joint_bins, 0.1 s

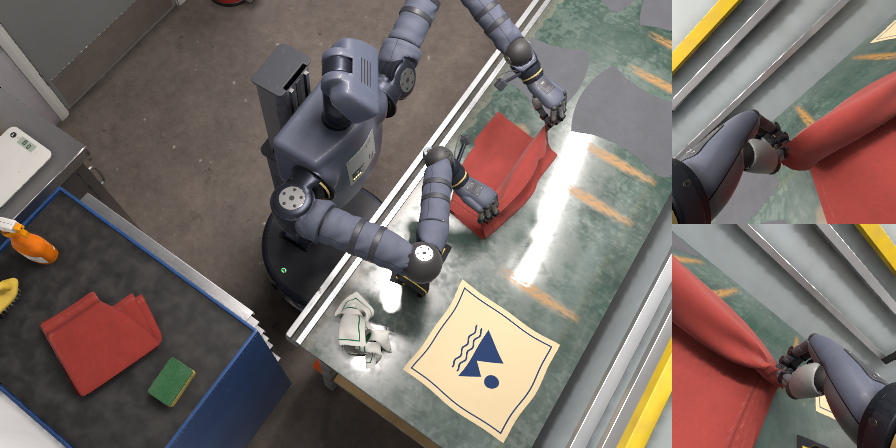R joints 93 -4 -100 111 39 -103 113, 453 118 86, 32 0 -95, 95 0 32, 0, tips 18 48 121, 22 61 127, 5 57 125, -12 50 122, -28 52 109. L joints 28 114 -41 122 86 -14 18, 470 428 140, 32 -6 -95, -93 18 -33, 0, tips 14 -51 119, 22 -59 126, 3 -58 125, -12 -52 122, -28 -55 109. Torso joints 580. Base. Camera 490 -643 1581, -22 31 -92, 84 55 -2

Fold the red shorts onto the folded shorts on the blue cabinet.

125 126 127 131 123 123 130 0 128 128 128 128 128 128 128 128 128 128 128 128 128 128 128 137 133 110 133 116 139 134 0 128 128 128 128 128 128 128 128 128 128 128 128 128 128 128 127 128 128 128
